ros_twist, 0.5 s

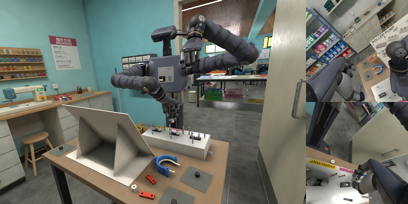R 469 128 141, 11 18 -98, -84 55 1, 9, tips 15 34 124, 24 58 126, 6 58 125, -10 43 56, -22 42 51. L 538 218 384, 0 0 -100, -99 14 0, 29, tips 16 -16 107, 16 -77 108, 6 -44 74, -10 -40 66, -21 -39 59. Base. Camera 1143 305 415, -90 -37 -25, -36 93 -7

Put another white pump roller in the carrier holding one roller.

right_twist: {linear: {x: 0.016, y: -0.008, z: -0.016}, angular: {x: 0.00, y: 0.00, z: 0.09}}
right_gripper: {position: 0.000}
right_thumb: {thumb_x: 0.000, thumb_y: -0.002, thumb_z: 0.001}
right_index: {index_x: 0.000, index_y: 0.000, index_z: 0.000}
right_middle: {middle_x: 0.000, middle_y: 0.000, middle_z: 0.000}
right_ring: {ring_x: 0.000, ring_y: 0.000, ring_z: 0.000}
right_little: {little_x: 0.000, little_y: 0.000, little_z: 0.000}
left_twist: {linear: {x: 0.000, y: 0.000, z: 0.000}, angular: {x: 0.00, y: 0.00, z: 0.00}}
left_gripper: {position: 0.029}
left_thumb: {thumb_x: 0.000, thumb_y: 0.000, thumb_z: 0.000}
left_index: {index_x: 0.000, index_y: 0.000, index_z: 0.000}
left_middle: {middle_x: 0.000, middle_y: 0.000, middle_z: 0.000}
left_ring: {ring_x: 0.000, ring_y: 0.000, ring_z: 0.000}
left_little: {little_x: 0.000, little_y: 0.000, little_z: 0.000}
cmd_vel: {linear: {x: 0.000, y: 0.000}, angular: {z: 0.000}}
